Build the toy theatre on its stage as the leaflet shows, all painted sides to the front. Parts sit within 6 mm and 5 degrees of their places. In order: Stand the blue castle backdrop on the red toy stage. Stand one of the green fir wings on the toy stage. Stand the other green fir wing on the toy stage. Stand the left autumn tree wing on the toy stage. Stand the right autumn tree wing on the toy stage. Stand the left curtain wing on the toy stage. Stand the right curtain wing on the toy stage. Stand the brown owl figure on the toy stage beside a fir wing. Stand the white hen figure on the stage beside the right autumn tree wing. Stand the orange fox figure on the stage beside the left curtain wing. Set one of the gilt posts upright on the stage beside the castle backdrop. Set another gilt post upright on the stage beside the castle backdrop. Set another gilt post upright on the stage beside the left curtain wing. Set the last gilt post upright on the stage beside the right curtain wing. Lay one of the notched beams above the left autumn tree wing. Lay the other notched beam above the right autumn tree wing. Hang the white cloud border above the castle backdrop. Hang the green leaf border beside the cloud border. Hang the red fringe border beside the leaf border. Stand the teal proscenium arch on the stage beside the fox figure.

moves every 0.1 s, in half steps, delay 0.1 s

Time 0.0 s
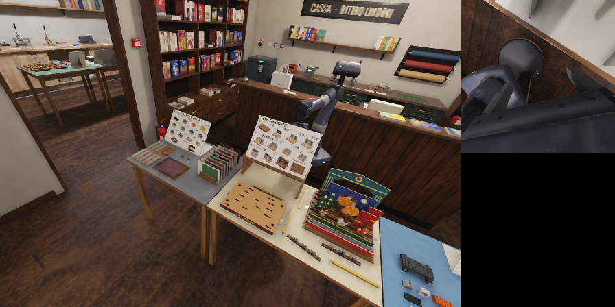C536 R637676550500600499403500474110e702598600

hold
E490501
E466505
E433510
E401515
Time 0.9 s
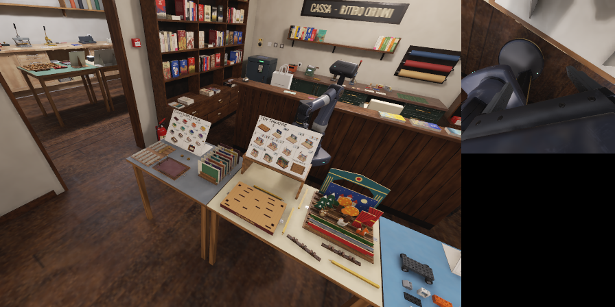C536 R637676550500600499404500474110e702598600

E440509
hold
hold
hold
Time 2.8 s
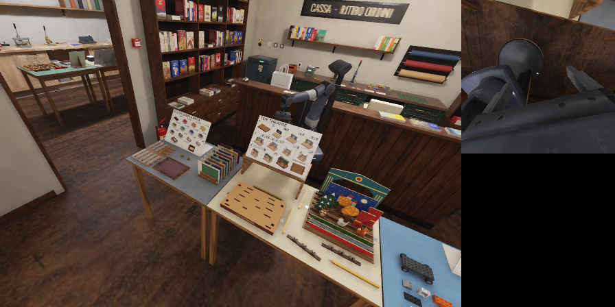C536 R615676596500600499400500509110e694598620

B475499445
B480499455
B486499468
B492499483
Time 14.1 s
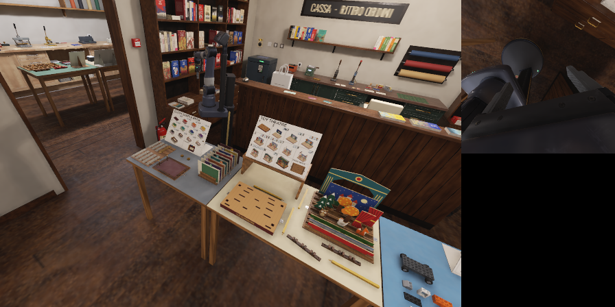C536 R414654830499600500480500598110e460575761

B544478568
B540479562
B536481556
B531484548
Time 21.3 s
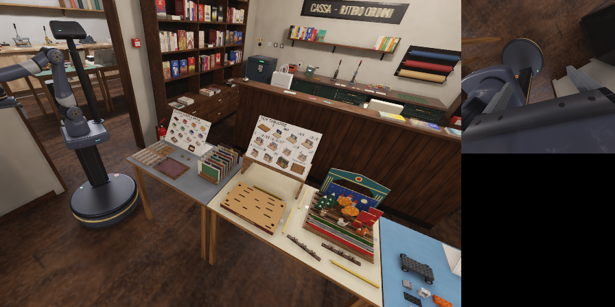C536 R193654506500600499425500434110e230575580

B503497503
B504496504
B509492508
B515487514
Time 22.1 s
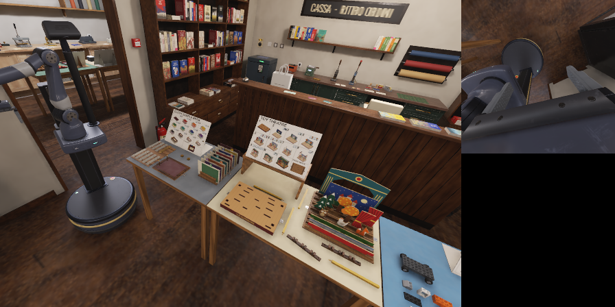C536 R198654491500600499430500429110e230575567

B540467537
B544464541
B547462543
B551459546
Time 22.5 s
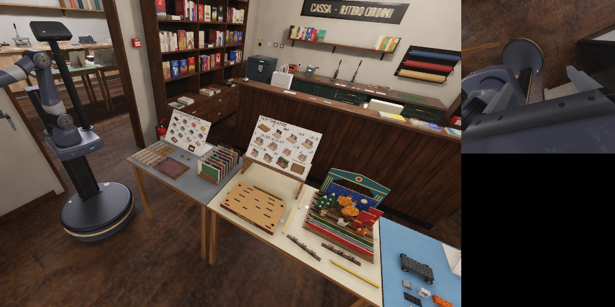C536 R212654464501600499439500420110e235575540

B553458548
B554457550
B555456551
B556455551
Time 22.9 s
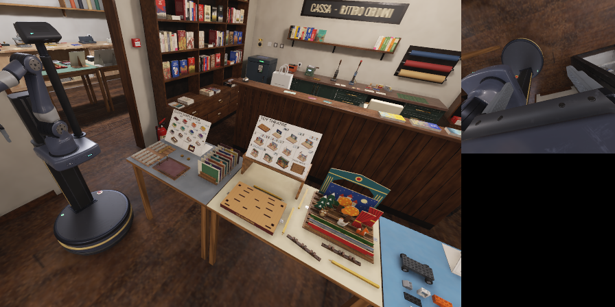C536 R230654438501600499450500413110e241575520

B555455551
B554457549
B552459548
B551459547
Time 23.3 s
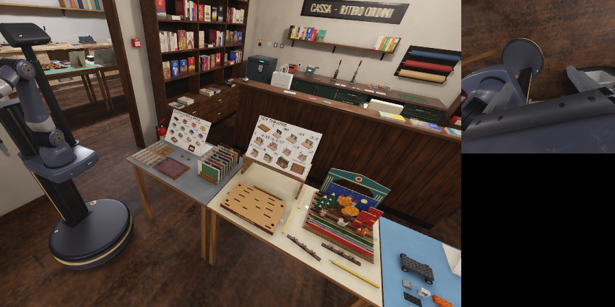C536 R254654411501600500464500407110e253575493

B547461544
B543464540
B540468537
B536471533
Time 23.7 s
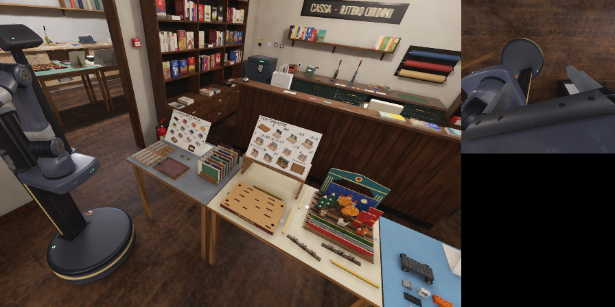C536 R280654390501600500477500403110e267575472

B531475528
B526478525
B521482520
B515486514
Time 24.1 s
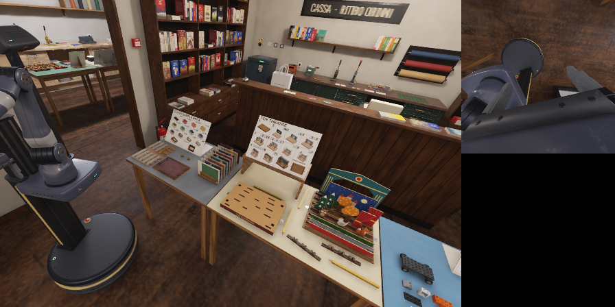C536 R298654379501600500486500401110e278575459

B509492509
B504497504
B503498502
B507495503
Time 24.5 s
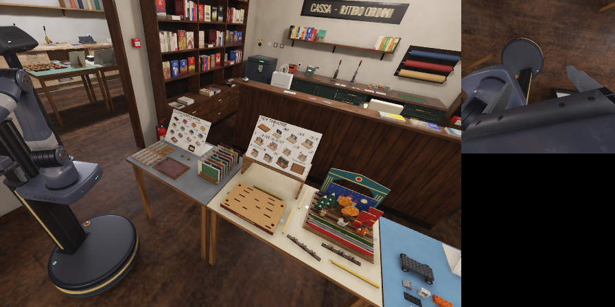C536 R304654375501600500489500401110e282575455

B513490505
B518486508
B523482510
B528479512
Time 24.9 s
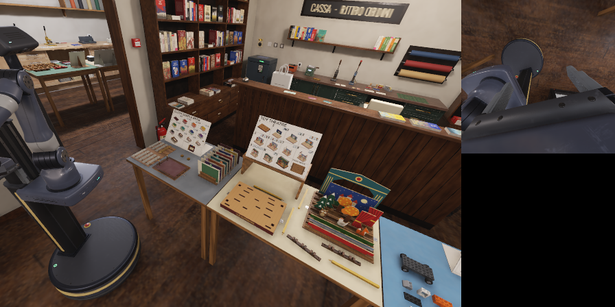C536 R310654372501600500491500400110e286575450

B533475515
B537472517
B542469518
B546466520
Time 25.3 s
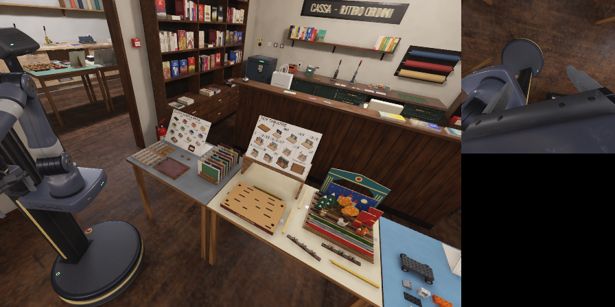C536 R326654362501600500495500400110e299575439

B549464521
B551462522
B553461524
B555460525
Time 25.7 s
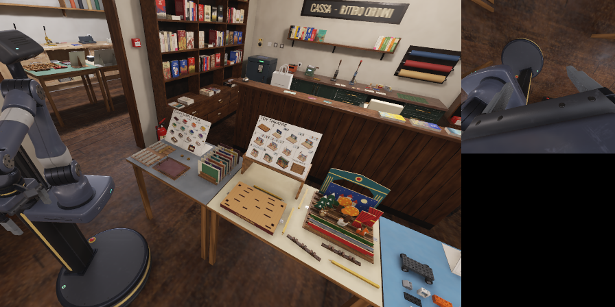C536 R352654348501600500502500400110e319575423

B557458525
B557458525
B558458525
B557458525
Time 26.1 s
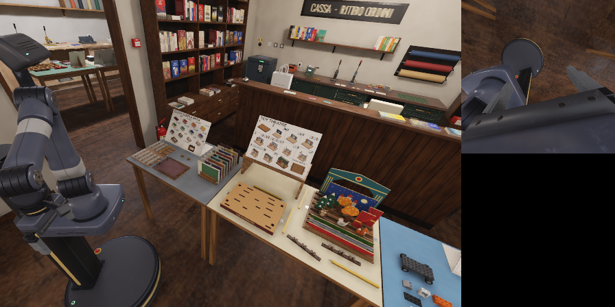C536 R382654334501600500509500400110e344575407

B556458525
B554460524
B554460523
B551462522
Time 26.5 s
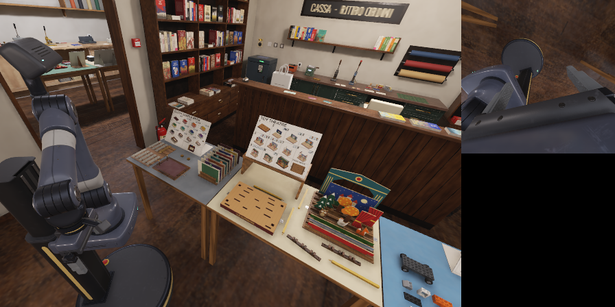C536 R414654322501600500517500401110e370575392

B547465521
B544467520
B541470518
B537472516
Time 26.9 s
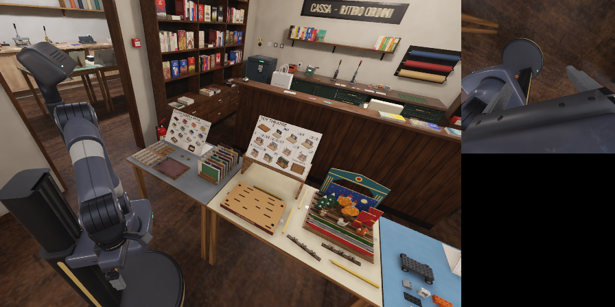C536 R442654314501600500523500403110e393575381

B532476514
B527480512
B523483510
B517487508
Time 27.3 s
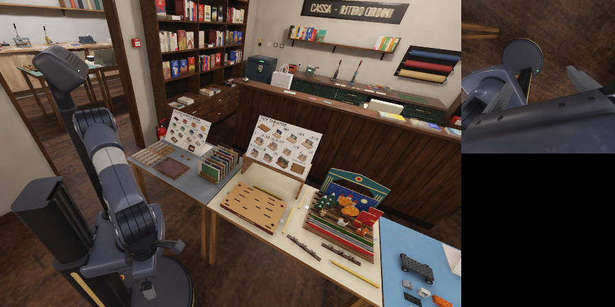C536 R461654310501600500528500404110e410575375

B512491506
B506496503
hold
hold
